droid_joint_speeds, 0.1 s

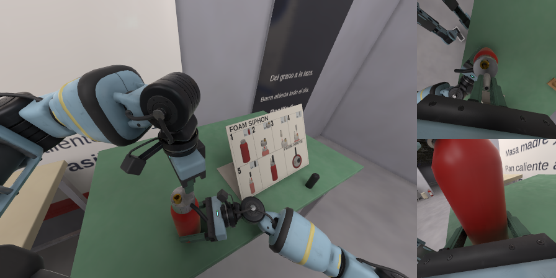R joints 70 21 -72 96 -62 42 -75, 368 129 55, -29 94 -19, 95 30 1, 76. L joints 125 34 -78 121 -76 100 -138, 386 111 233, 1 0 -100, 74 67 0, 16. Torso joints 403. Base. Head 12 37. Camera 200 18 522, 78 17 -60, 21 -98 0

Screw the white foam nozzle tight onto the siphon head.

[0.01, 0.00, 0.00, 0.00, 0.00, 0.00, 0.01, 0.42, -0.12, 0.04, 0.14, 0.03, -0.04, 0.03, -1.00, 0.91, -0.001, 0.000, 0.000, 0.00, 0.00, 0.00]
